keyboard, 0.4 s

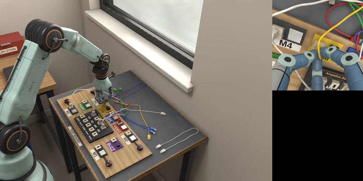R -170 873 1051, 1 100 0, 43 -1 -90, 1, tips 0 -5 145, 10 4 146, -9 4 147. Base. Camera 934, 0 61 79, 100 0 0

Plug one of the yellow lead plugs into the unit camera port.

> r10 s1 z21 thumb 0 -12 3 index 11 7 4 middle -11 7 4
